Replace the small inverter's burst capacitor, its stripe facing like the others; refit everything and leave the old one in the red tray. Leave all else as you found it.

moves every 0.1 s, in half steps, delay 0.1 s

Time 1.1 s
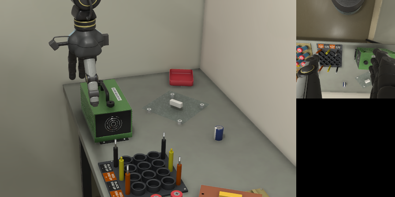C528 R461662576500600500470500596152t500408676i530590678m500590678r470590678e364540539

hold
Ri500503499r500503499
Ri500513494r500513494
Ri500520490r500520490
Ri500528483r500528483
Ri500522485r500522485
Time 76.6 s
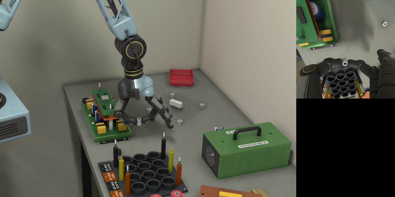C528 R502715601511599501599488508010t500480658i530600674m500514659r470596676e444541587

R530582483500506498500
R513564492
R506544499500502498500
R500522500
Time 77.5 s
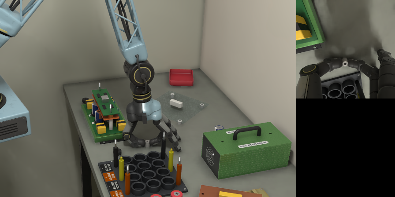C528 R507729599512599501599488504010t500480657i530600674m500514659r470596676e457551590

R500500500t500500501i500499500m500499500
Rt500499500i500501500m500501500
R498500500i500501500
R498500500t500499499m500500499
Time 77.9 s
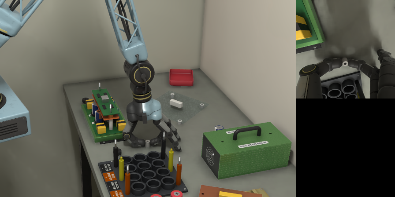C528 R507729599512599501599488505013t500479658i530601674m500516660r470596676e457551590

Rt500498500m500501500
R500498500t500494500i500501499m500505500r500502499
R500494500t500490502i500512492m500511500r500515492
R500482500t500489500i500518488m500513500r500520488
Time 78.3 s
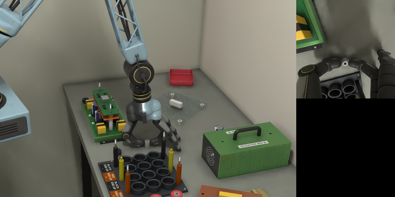C528 R507728599512599501599488505023t500474658i530603673m500520660r470600674e457551590

R500468500t500489501i500519487m500512500r500520487
R498442500t500493501i500513490r500515489
R496422503t500497500i500507494r500510492e436452475
R488404512500498500500i500503497
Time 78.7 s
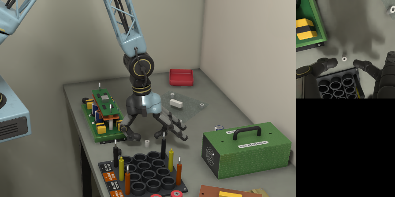C528 R506720599512599501599488505043t500465658i530621660m500531660r470620661e452547589

R477402524500494502500i500505496r500504497
R460414542500490502500
R446430557498488502500
R433450568498488502500i500501499
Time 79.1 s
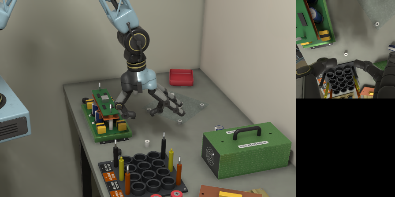C528 R499701606512599501599488510044t500465658i530624657m500532660r470624658e430534585

R428464575500486502500
R424482576501486504500
R425490578501486504500
R425494580499486504500
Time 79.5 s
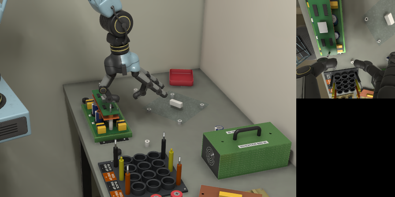C528 R486695619511599502598489518044t500465658i530625657m500532660r470624658e421531588

R424494576499484504500
R433496566500486502500
R446502557502490502500
R463510540500492502500
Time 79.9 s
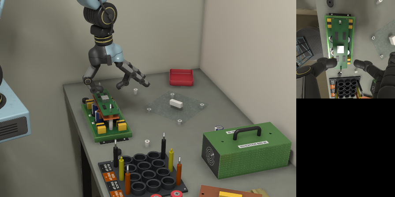C528 R472694634510600502596490528044t500465658i530625657m500532660r470624658e414530592

R477516524
R491512509500498502500
hold
R500500500
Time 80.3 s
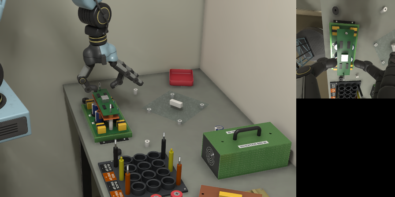C528 R468697639509600502595491530044t500465658i530625657m500532660r470624658e414530595

hold
hold
hold
R501514496t500504500m500499500
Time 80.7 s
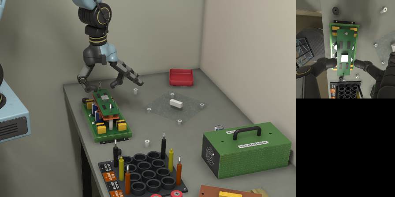C528 R468697639508600502595491530044t500465658i530625657m500532660r470624658e415530595

R503528493t500507500m500495500
R505538493
R505534495t500505500m500495500
R501528496t500503500m500495500
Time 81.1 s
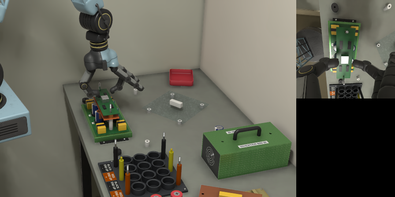C528 R469703638508600502595492530033t500471658i530625657m500528660r470624658e420533599

R500520498t500502500m500495500
R500510500t500502500m500495500
Rt500503500m500495500
Rt500504500m500495500
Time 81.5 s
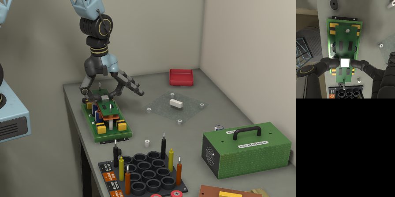C528 R469706637508600502595491530025t500473658i530625657m500522660r470624658e422534600

Rm500495500
Rt500504499m500495500
Rt500502498i500499501m500496498
Rt500508495i500495504m500487492r500498502
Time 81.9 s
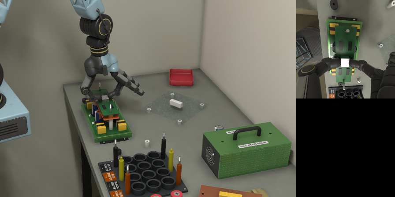C528 R469706637508600502595491530020t500476658i530624657m500519660r470624658e422534600

Rt500513492i500493506m500478486r500494505
Rt500515492i500493506m500476485r500490508
Rt500516492i500492506m500476486r500491507
R500498500i500492506r500492506
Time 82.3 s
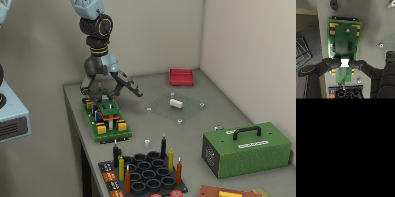C528 R469706637508600502595491530017t500477657i530617664m500517659r470615665e422534600

R500492500i500492506r500492505
R500480500i500492505m500476486r500492505
R500468500i500492505r500493504
R500456500i500495503r500493504
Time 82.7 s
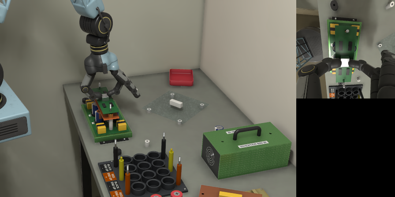C528 R469702638508600502595491530017t500477658i530606671m500517659r470606671e419532598

R500444498i500494503r500494503
R504426497r500494503
R509414495
R536422483i500496502r500496502
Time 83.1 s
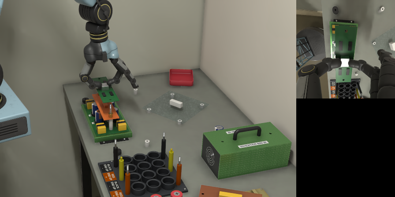C528 R469689637509600503595491530017t500477658i530600674m500517659r470599675e409528589

R566440466
R592470452i500496502r500497501
R603492446
R605508444
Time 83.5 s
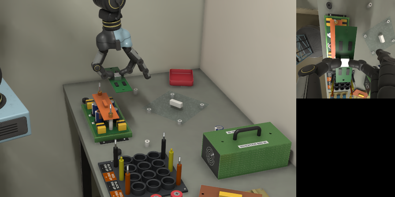C528 R482681630508600503595491530017t500477658i530597676m500517659r470596676e408527585

R607512444
R605516442
R605518442
R605522444
